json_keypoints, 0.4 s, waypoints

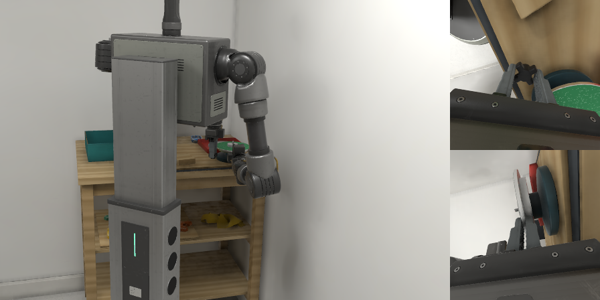R 520 -55 66, 87 50 0, 0 0 -100, 6. L 472 29 55, 0 0 -100, 98 18 0, 32. Base. Camera -1404 -827 651, 89 38 -27, 40 -91 4
{"right": {"points": [416.4, -114.6, 65.7, 520.4, -54.8, 78.8, 520.5, -54.8, 53.1]}, "left": {"points": [471.5, 29.1, 174.6, 497.4, 33.7, 54.6, 445.8, 24.2, 54.6]}, "base": [0.0, 0.0, 0.000]}

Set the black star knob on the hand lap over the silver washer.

{"right": {"points": [416.5, -114.5, 65.4, 520.5, -54.7, 75.6, 520.6, -54.7, 55.6]}, "left": {"points": [511.0, 14.1, 244.2, 517.3, 21.4, 124.1, 504.3, 6.2, 124.2]}, "base": [-0.1, 0.0, 0.000]}
